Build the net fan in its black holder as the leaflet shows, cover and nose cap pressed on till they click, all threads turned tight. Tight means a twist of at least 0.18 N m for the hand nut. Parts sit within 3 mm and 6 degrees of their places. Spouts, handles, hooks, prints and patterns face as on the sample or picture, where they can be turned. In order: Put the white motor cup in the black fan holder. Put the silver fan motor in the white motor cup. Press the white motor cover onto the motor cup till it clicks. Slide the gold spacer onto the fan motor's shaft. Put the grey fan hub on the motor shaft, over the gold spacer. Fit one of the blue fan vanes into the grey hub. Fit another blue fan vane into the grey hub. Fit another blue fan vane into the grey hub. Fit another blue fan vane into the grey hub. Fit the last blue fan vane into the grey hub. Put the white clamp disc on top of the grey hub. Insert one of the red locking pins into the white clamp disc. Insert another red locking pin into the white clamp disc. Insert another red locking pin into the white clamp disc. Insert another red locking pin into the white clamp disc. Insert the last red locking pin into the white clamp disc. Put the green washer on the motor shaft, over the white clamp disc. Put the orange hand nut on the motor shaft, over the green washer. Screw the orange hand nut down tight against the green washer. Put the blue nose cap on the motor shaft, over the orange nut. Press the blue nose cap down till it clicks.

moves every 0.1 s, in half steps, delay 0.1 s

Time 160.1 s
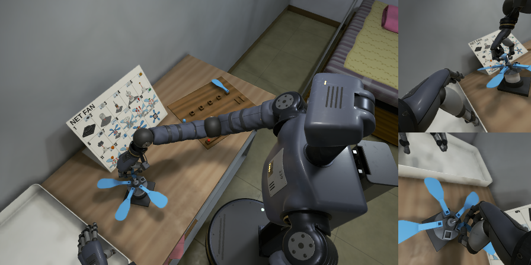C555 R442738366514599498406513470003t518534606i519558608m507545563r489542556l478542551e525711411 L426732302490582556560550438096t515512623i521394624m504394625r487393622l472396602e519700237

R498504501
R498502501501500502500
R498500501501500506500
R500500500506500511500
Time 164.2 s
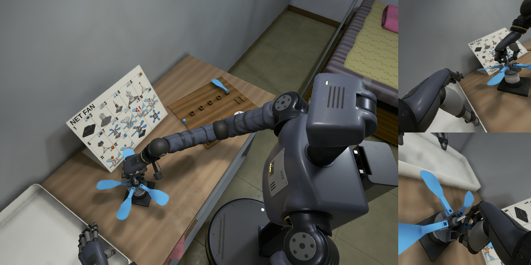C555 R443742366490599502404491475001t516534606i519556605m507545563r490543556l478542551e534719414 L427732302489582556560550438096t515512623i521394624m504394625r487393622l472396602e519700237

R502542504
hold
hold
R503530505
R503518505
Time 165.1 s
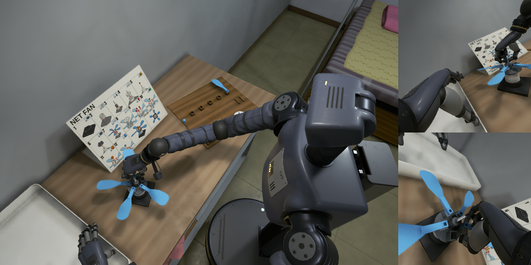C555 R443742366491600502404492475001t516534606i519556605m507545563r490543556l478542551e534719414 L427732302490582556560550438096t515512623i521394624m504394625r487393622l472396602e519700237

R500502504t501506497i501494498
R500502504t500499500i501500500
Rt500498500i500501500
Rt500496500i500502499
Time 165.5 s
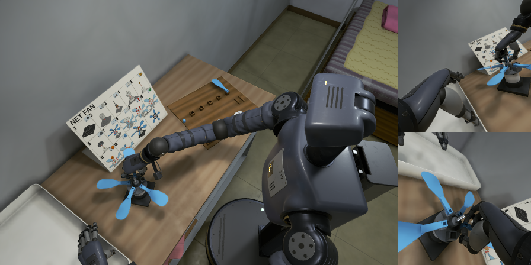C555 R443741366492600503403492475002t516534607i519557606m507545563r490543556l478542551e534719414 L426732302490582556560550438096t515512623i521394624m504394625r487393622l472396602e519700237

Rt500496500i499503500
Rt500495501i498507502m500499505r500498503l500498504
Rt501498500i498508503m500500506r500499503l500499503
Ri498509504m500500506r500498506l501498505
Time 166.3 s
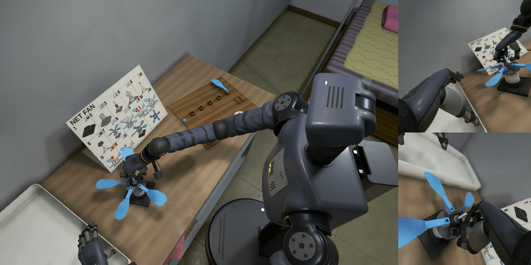C555 R443741366491600503403492475011t517528607i518565606m506544572r490541562l478539556e534719414 L427732302490582556560550438096t515512623i521394624m504394625r488393622l472396602e519700237

Rr500500502
Ri498505504r500500502l501500502
R496504502
R493502504501496497500
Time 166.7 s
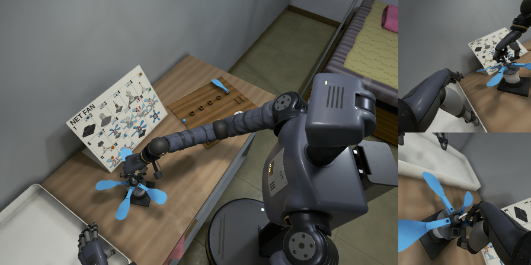C555 R443741366491600503403492475012t517528607i517567607m506544574r490541565l478539558e534719414 L427732302490582556560550438096t515512623i521394624m504394625r488393622l472396602e519700237

R490502503503492496500r500499501
R488500504504492495500i498504504
R487500505504492495500
R488498507504492495500
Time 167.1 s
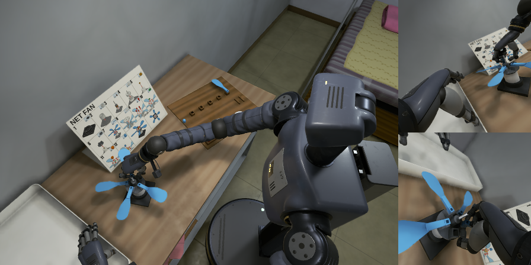C555 R442741366494600504405495471012t517528607i517566608m506544574r490540566l479539559e532717414 L427732302490582556560550438096t515512623i521394624m504394625r487393622l472396602e519700237

R489498506504494498500
hold
Ri498506503
hold
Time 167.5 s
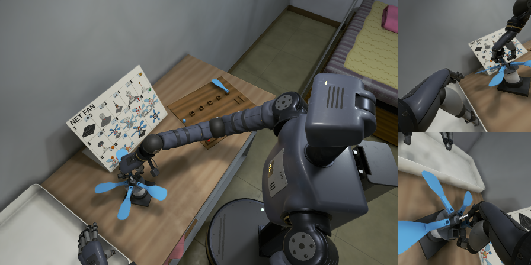C555 R441740367496600505406498466011t517528607i518565608m506544574r490540566l479539559e530715414 L427732302490582556560550438096t515512623i521394624m504394625r487393622l472396602e519700237

hold
Rt500505500i500501501
Ri500499500
hold
Rt500502500
hold
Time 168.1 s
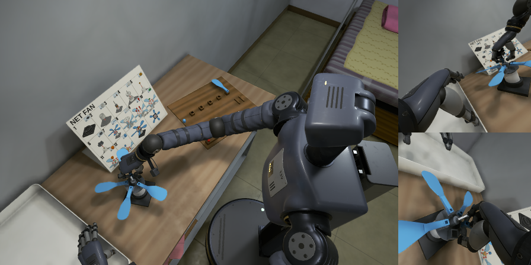C555 R440741367496600505406497466006t517533607i518563607m506544574r490540566l479539559e530715414 L426732302490582556560550438096t515512623i521394624m504394625r488393622l472396602e519700237

Rt500502500
Rt500502500
Rt500502500
Rt500502500
Rt500502500
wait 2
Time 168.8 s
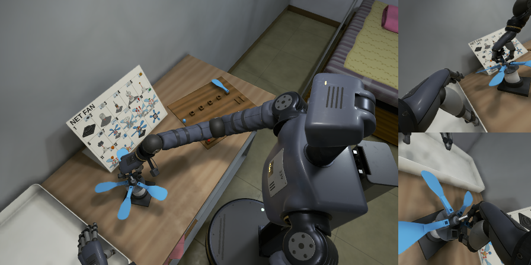C555 R440741367495600505406497466001t517537607i518562607m506544574r490540566l479539559e530715414 L426732302490582556560550438096t515512623i521394624m504394625r487393622l472396602e519700237

Rt500502500
Rt500500498i500497499m500500499r500500499
Rt501504496i501494498m500500497r500500497l500500498
Rt501507494i501491496l501500497
Rm500500497r500500497
Rt501509496m500500497r500500497l501501497
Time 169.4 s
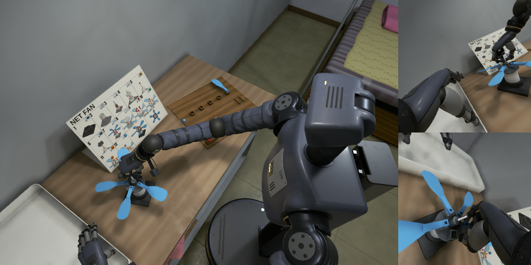C555 R440741367495600505406497466001t518536606i519561607m506544572r490540564l479539558e530715414 L426732302490582556560550438096t515512623i521394624m504394625r487393622l472396602e519700237

Rm500500497r500500497
Rm500500497r500500497l500500498
Rm500500497r500501497l500500498
R499502503t502514492i503487493m500500497l500500498
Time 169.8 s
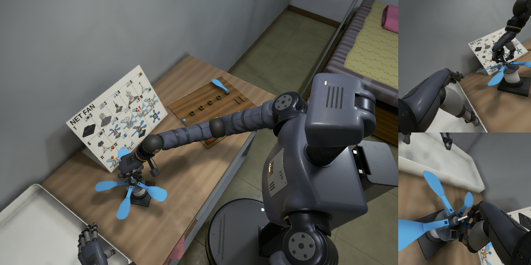C555 R440741367495600505406497466001t517537606i518561607m506544568r490540560l479540554e530715414 L426732302490582556560550438096t515512623i521394624m504394625r488393622l472396602e519700237

R499508503t503520487i504482489m500500497r500501498l500501498
R499512503i503481488m500501498r500501498
R499516503t503521486i502481488m500501498l500501499
R500520504r500501499l500501499
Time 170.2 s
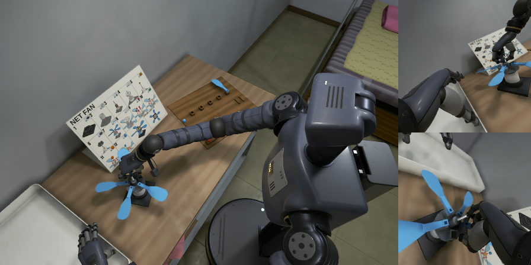C555 R440741367495600505406497466000t518537606i519560606m506544564r490541557l478541552e530715414 L427732302490582556560550438096t515512623i521394624m504394625r487393622l472396602e519700237

R498526505r500501499
R498530505504500498500
R498536505
R500540504
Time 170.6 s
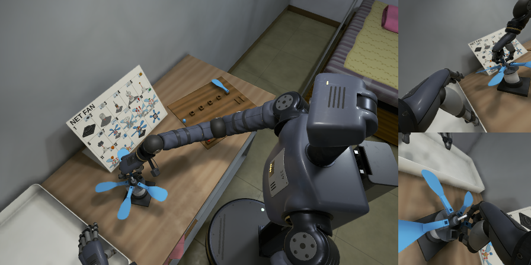C555 R440741367494600504406496466001t518537605i519560606m506545563r490542556l478542551e531716414 L427732302489582556560550438096t515512623i521394624m504394625r487393622l472396602e519700237

R500544504
R498544505i502482492r499501499
hold
R500534504
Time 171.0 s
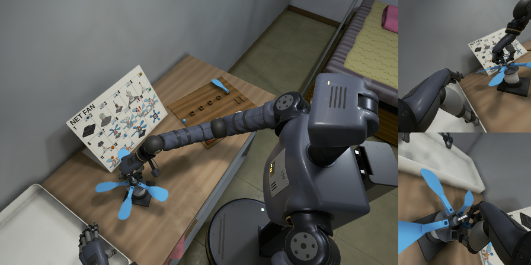C555 R440742367494600504406495466002t517535605i520559603m506545563r490542556l478542551e531716414 L427731302489582556560550438096t515512623i521394624m504394625r487393622l472396602e519700237

R500522504
R500516504
hold
hold
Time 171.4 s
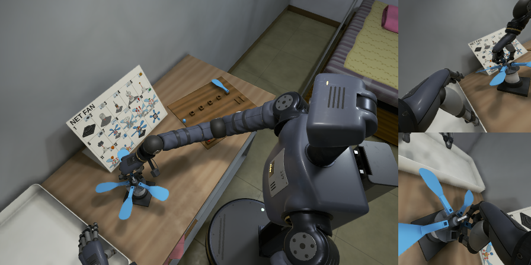C555 R440742367495600504406496466002t517535606i520558604m506545563r490543556l478542551e531716414 L427732302490582556560550438096t515512623i521394624m504394625r487393622l472396602e519700237

R500518504
hold
hold
hold
hold
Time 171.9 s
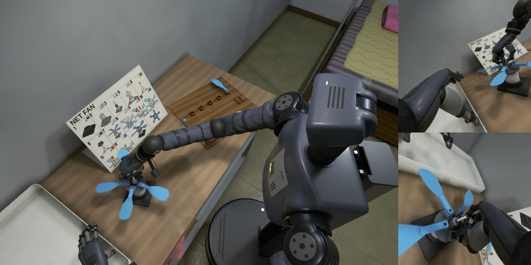C555 R440742367495600505406497466002t517535606i520558604m506545563r490543556l478542551e531716414 L427732302489582556560550438096t515512623i521394624m504394625r487393622l472396602e519700237

hold
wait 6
R498514505t503520488i501486495
R498510505t503518490i501488496
R497508504t502516491i500490497
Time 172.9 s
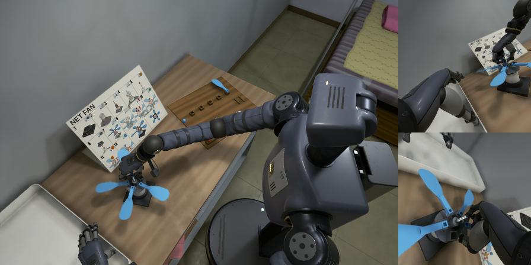C555 R440742367495600505406497466002t517535607i520558604m506545563r490543556l478542551e531716414 L427732302490582556560550438096t515512623i521394624m504394625r488393622l472396602e519700237

R499504503t502515492i499491497
Rt502514492
Rt503513493i501492497
Rt503512493
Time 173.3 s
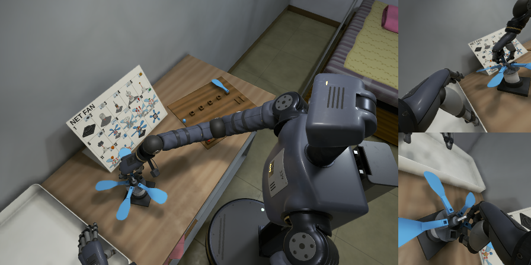C555 R440741366495600505406497466002t516535607i519558605m506545563r490543556l478542551e530716414 L427732302490582556560550438096t515512623i521394624m504394625r487393622l472396602e519700237

Ri501493498
Rt502512494
hold
Rt502511494
hold
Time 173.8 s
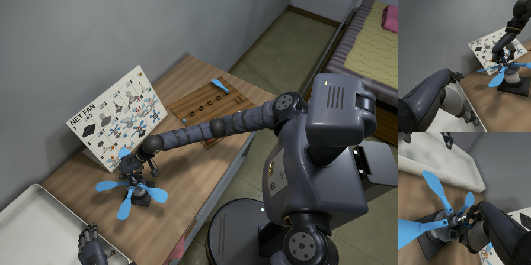C555 R440742367495600505406497466002t517535606i519558605m506545563r490543556l478542551e530716414 L427732302490582556560550438096t515512623i521394624m504394625r487393622l472396602e519700237

Ri500494498
R500506504497502499500
R502504504493502499500
R504504503489502501500
R503504501488500502500
